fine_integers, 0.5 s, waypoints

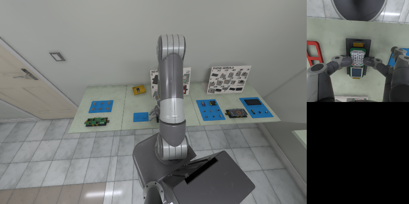R 369 -147 40, -1 -1 -100, 41 91 -1, 26, tips 0 -26 156, 30 99 174, 0 23 160, -30 98 174. Base. Head -28 55. Camera 4 123 917, 51 -27 -82, -47 -88 0
36856,-14729,4038,-6623,-30682,221,2567,0,-2571,15641,3034,9894,17447,0,2326,16009,-3034,9827,17401,0,0,0,-4893,9592

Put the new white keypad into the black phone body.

36857,-14742,3933,-6635,-30678,212,3301,0,-2995,15664,3034,9628,17604,0,2616,16013,-3034,9571,17481,22,0,-5,-4886,9594
